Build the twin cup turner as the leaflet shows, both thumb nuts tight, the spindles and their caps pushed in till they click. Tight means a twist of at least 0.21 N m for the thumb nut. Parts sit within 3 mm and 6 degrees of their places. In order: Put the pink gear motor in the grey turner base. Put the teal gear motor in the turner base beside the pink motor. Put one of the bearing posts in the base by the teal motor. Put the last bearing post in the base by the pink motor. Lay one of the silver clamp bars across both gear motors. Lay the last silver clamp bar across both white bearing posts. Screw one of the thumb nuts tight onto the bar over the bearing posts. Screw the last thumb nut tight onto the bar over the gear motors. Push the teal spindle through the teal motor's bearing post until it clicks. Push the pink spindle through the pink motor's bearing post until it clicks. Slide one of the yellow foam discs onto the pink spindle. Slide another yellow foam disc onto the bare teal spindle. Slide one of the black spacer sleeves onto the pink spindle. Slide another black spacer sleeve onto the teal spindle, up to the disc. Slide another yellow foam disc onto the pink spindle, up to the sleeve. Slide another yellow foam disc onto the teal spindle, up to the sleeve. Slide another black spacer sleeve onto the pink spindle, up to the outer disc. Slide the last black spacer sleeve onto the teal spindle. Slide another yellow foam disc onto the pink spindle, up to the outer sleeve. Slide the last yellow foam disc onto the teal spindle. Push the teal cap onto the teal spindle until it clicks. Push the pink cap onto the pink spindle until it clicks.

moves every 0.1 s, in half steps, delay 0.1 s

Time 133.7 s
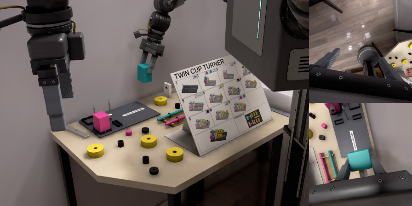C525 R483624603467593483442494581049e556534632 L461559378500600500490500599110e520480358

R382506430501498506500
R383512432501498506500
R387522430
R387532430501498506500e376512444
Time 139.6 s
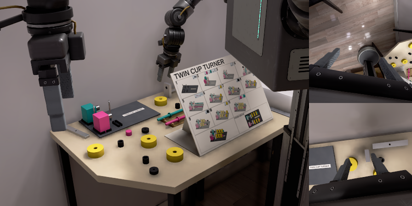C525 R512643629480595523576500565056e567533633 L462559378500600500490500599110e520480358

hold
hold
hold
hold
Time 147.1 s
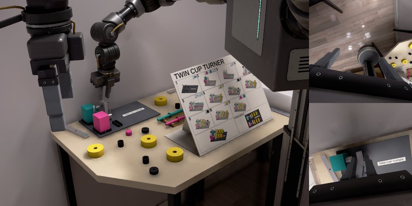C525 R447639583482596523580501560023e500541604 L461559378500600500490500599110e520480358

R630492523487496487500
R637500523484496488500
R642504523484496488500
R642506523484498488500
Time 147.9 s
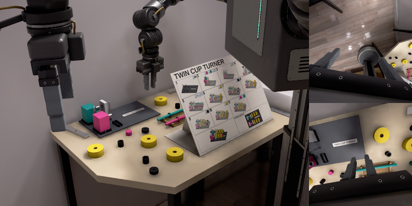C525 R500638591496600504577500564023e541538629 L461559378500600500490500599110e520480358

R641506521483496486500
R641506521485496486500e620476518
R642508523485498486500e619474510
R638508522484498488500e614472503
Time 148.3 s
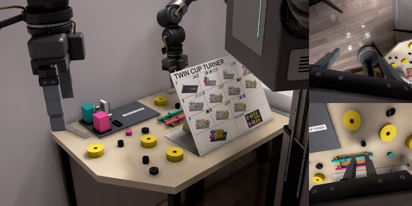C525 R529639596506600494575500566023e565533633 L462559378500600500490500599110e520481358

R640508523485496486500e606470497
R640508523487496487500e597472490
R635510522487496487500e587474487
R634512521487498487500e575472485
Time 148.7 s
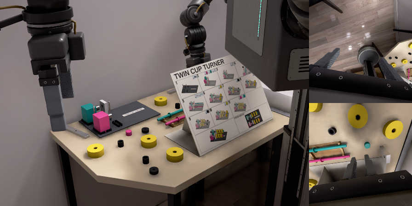C525 R557641600515598484574500568023e585527631 L461559378500600500490500599110e520480358

R602516516489498491500e550486488
R573520511492498494500
R535514507
R512506504500500497500
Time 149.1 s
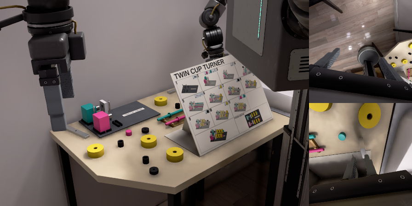C525 R576645603520595477573501569023e592525630 L462559378500600500490500599110e520480358

hold
hold
hold
R500514500500500500512
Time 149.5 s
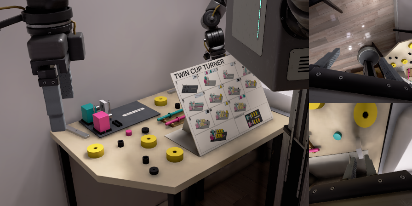C525 R576645603521595478573500569023e592525630 L461559378500600500490500599110e520480358

R499528502
R499538502
R499538502
R500534500e455516508
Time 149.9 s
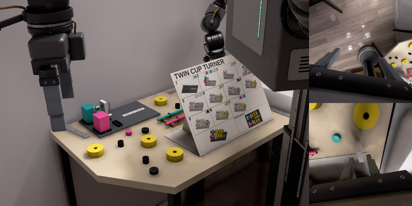C525 R576651604521595477573500569035e586530631 L461559378500600500490500599110e520480358

R500526500e454510507
R503516500
hold
hold
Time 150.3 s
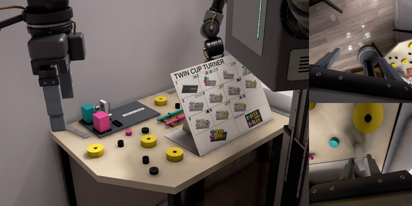C525 R576656604521595477573500569035e580531632 L461559378500600500490500599110e520480358

hold
hold
R500500500500500500464
hold
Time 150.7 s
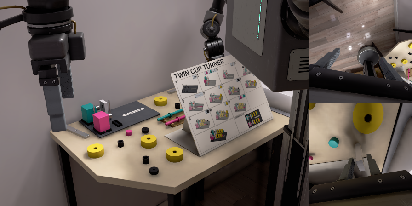C525 R576655604521595478573500569035e580531632 L462559378500600500490500599110e520480358

hold
hold
hold
hold
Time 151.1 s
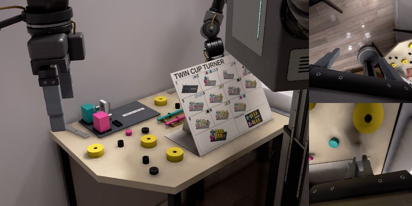C525 R576656604521595478573500569013e580531632 L461559378500600500490500599110e520480358

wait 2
R492482497
R481466492e504474498
R446458481499502504500e482472501
R413462468498502506500e468488503
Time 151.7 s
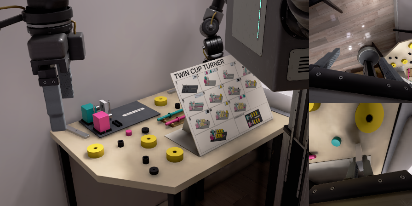C525 R574651603521595478573500569013e580527632 L462559378500600500490500599110e520480358

R384472457497502508500e456510504
R373482454497502508500e448526505
R370486452497504508500
R370490452497504508500
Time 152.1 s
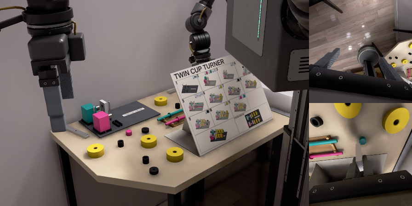C525 R551646595515596475574505567013e569531633 L461559378500600500490500599110e520480358

R371492450497504508500
R370494452497504508500
R370494452498504509500
R367496452498502509500
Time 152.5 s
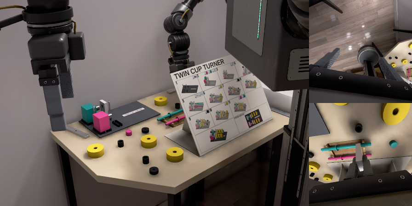C525 R525644585510596473575511565013e551537632 L461559378500600500490500599110e520480358

R369496453497502510500
R370498452497502510500e402518469
R373498451498504509500e406516464
R369498453498504509500e404516458
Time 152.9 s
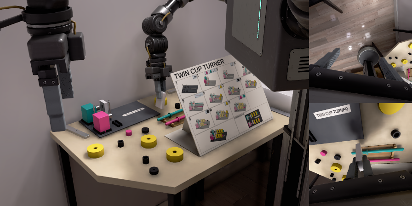C525 R499644575503596471576517563013e532541626 L461559378500600500490500599110e520480358

R372502453497504508500e407516453
R370504452497502510500e411516448
R384510457498502509500
R402518464499502507500
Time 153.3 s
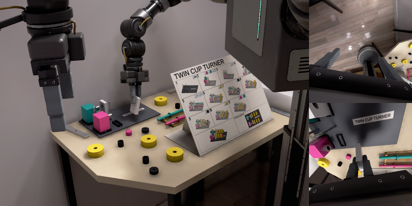C525 R472644565498595469576522561013e514545615 L461559378500600500490500599110e520480358

R439522477499502504500
R475522490
R496516499
hold
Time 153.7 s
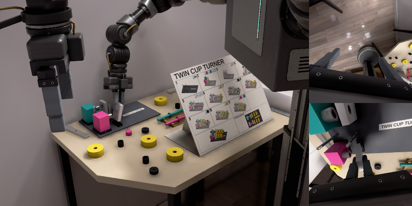C525 R461649561496595469576524561013e508548610 L461560378500600500490500599110e520480358

hold
hold
hold
R500506500
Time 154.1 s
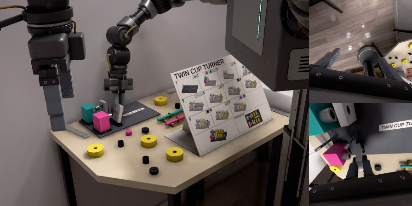C525 R461649561495595469576524561013e508548610 L461559378500600500490500599110e520480358

R502512501
R507510501
R510506497
R502504497502502491500
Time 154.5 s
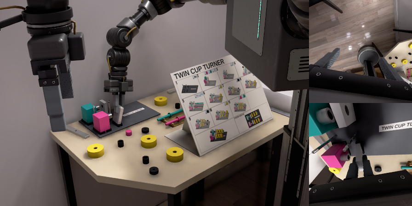C525 R462651561495595469576524560013e509549610 L461559378500600500490500599110e520480358

R497506498506502479500
R491508498509502469500
R490510497509500469500
R491508498508500473500
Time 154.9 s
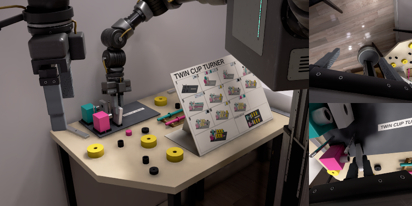C525 R461652561508596472579511560013e499550601 L461559378500600500490500599110e520480358

R494506498505500484500
R497502500503500492500
hold
hold
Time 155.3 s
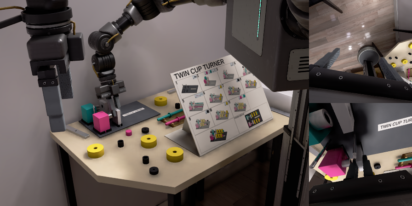C525 R460653561518595475580500560013e495551595 L461559378500600500490500599110e520480358

hold
R500500500501500498510
hold
R500500500500500500500
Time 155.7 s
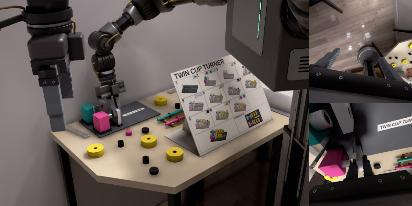C525 R460653561519595475580500560020e494551595 L461559378500600500490500599110e520480358

hold
hold
hold
R500482500
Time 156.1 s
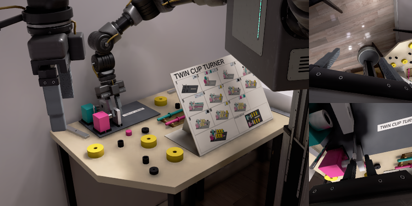C525 R459653561519595475580500560023e494551595 L461559378500600500490500599110e520480358

R498458499
R495432496502500501500
R489420491503498502500
R460430476511494509500e481452482
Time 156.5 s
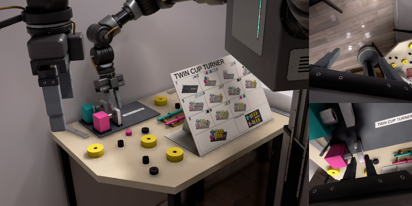C525 R458642560518596476580500561023e495544598 L461559378500600500490500599110e520480358

R429454464519490515500e454462446
R402484456525488520500e440478415
R386506457530486523500
R386530467530486526500
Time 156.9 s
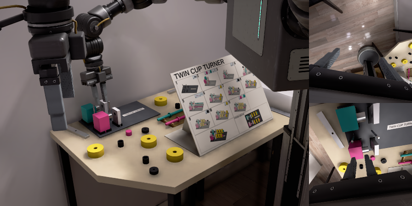C525 R441637553506599492575500567023e485539583 L461559378500600500490500599110e520480358

R390550478529486528500
R407574496528486529500
R425590508526486528500
R453588514521488522500
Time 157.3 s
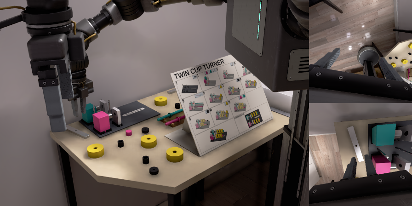C525 R422650550488599511568500574023e478549563 L461559378500600500490500599110e520480358

R475568513513492515500
R488540509507496511500
hold
hold
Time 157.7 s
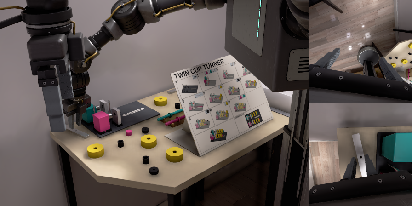C525 R418659552481597517565500576023e478556559 L461559378500600500490500599110e520480358

R502500501
hold
R500508500500500500508
R500520500
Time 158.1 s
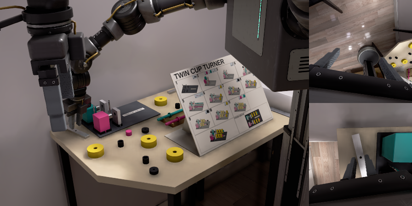C525 R418659552480597517565500576024e479556559 L461559378500600500490500599110e520480358

R500530500
R500530500
R500522500
hold
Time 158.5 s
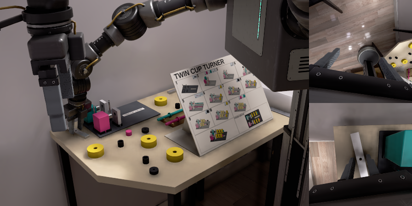C525 R418665552481597517565500576031e479561555 L461559378500600500490500599110e520480358

R500502500
R500500500
R500500500
R500500500500498500468
hold
R500500500500500500500
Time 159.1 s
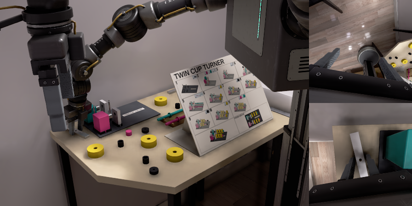C525 R418665552480597516564500576031e479561555 L461559378500600500490500599110e520480358

hold
hold
hold
R502480501
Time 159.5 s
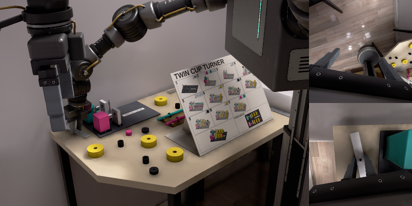C525 R418665552480597516565500576021e479561555 L461559378500600500490500599110e520480358

R506458502501502498500
R515426507503510492500
R530406511505516487500
R547394521508520483500e493416532
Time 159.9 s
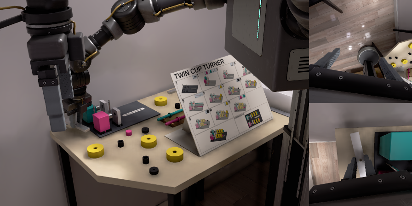C525 R421653553485597519569496572021e478551561 L461559378500600500490500599110e520480358

R562402528506520482500
R573426537506520482500
R572458538505518484500
R552488528504512488500
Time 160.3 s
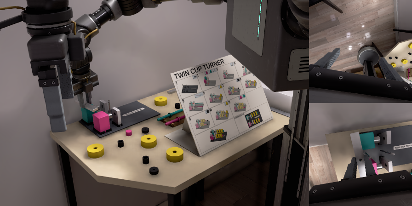C525 R434637559498597525577486563021e479539570 L462559378500600500490500599110e520480358

R526506515
R508510503500502497500
hold
R501500498
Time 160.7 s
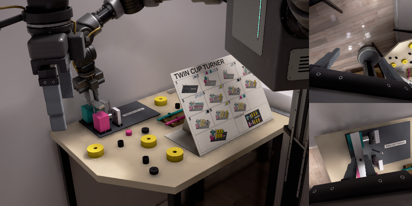C525 R437638561502597525578483560021e479540572 L461559378500600500490500599110e520480358

hold
hold
hold
R502506501
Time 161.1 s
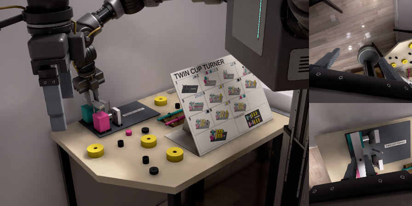C525 R437639561502597525578483560021e479540572 L461559378500600500490500599110e520480358

R502512501
R500512500
R497506498498500503500
R497508498493500509500
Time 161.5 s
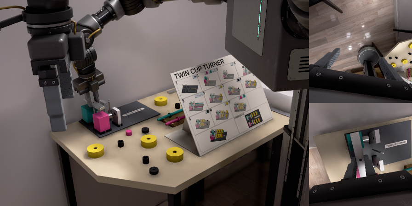C525 R437640561501597525578484560021e480541572 L462559378500600500490500599110e520480358

R497508500490502513500
R499504502491502511500
R500504500495500506500
R500506500498500503500
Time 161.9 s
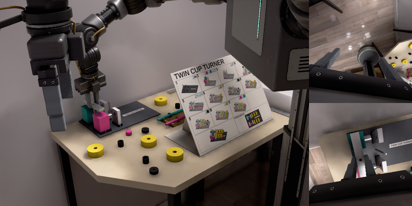C525 R437641561495598519579492561021e482541578 L462559378500600500490500599110e520480358

R500510500
R500512500502500504500
R500512500502500507500
R502512501502500514500
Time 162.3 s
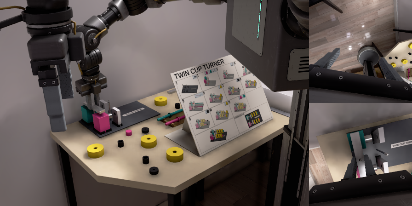C525 R437644561492598520579494560021e483543578 L461559378500600500490500599110e520480358

R503510500500500516500
R503508500501500511500
hold
R500502500
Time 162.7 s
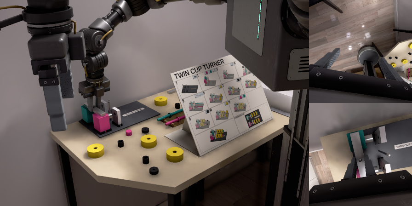C525 R437645561485597521580500560021e484544581 L462559378500600500490500599110e520480358

hold
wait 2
R500502500500500500511
hold
hold
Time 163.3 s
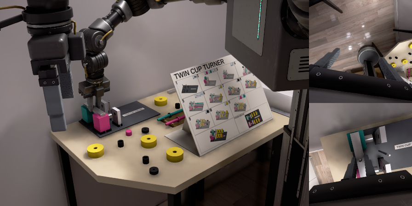C525 R437645561485597521580500560023e484544581 L462559378500600500490500599110e520480358

hold
hold
hold
R502478501500500500540
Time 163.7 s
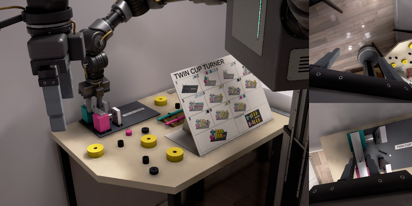C525 R437646561485597521580500560032e484544581 L461559378500600500490500599110e520480358

R505458504500502500540
R521450519497510500538
R543460536496520499500
R569480564495532496500
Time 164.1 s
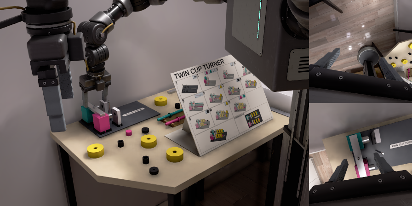C525 R441638564486597520584501555084e487539588 L461560378500600500490500599110e520480358

R587500581495540496500e555494579
R596516588494544495500e564502581
R597518586492544497500e574500584
R599520585492546497500
